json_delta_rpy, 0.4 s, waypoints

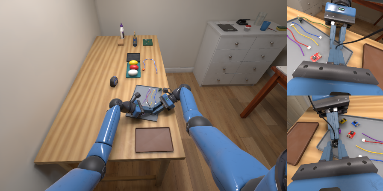R 622 -178 22, -15 84 -52, 98 18 0, 21. L 621 -149 36, 11 -85 -51, -99 -12 0, 2. Camera 108 -15 708, 69 -13 -72, -18 -98 0

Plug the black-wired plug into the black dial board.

{"right": {"position": {"x": 0.3, "y": 0.1, "z": -0.2}, "rotation": {"roll": 0.0, "pitch": 0.1, "yaw": 0.2}, "grip": 0.00}, "left": {"position": {"x": -1.6, "y": 1.1, "z": -11.2}, "rotation": {"roll": 1.0, "pitch": 0.6, "yaw": 0.0}, "grip": 0.00}}
